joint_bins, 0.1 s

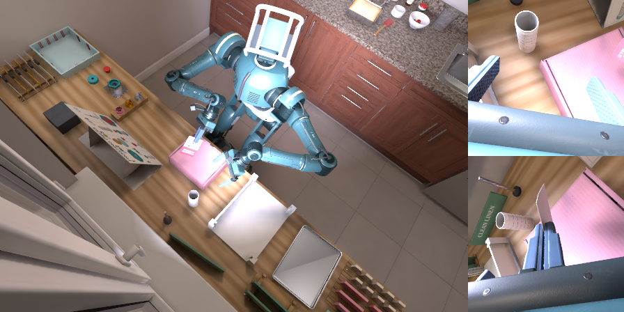R joints 71 13 -70 118 30 -101 -66, 460 40 205, 72 19 -66, -25 -82 -51, 0. L joints 104 72 -97 123 -101 57 29, 485 236 215, 57 -29 -76, -45 -89 0, 110. Torso joints 375. Base. Camera 876 536 1357, -39 -25 -89, -74 66 14

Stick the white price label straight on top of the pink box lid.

128 129 128 128 128 128 128 10 128 127 128 128 128 128 129 255 128 123 135 128
